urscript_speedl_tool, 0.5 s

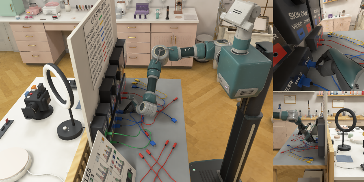R -98 920 1080, -71 70 11, 15 -1 99, 0, tips 14 44 122, 16 60 126, 6 45 63, -10 42 56, -22 41 51. Base. Camera 972, -2 58 81, 100 3 0

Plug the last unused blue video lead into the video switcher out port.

speedl(in_tool([0.003, 0.002, -0.034, 0.00, 0.00, 0.00]), a=5)
rq_move(215)
set_thumb([-0.010, -0.104, 0.044])
set_index([-0.019, 0.100, 0.048])
set_middle([0.000, -0.003, 0.015])
set_ring([0.001, 0.000, 0.011])
set_little([0.001, -0.004, 0.016])
set_base([0.000, 0.000, 0.000])
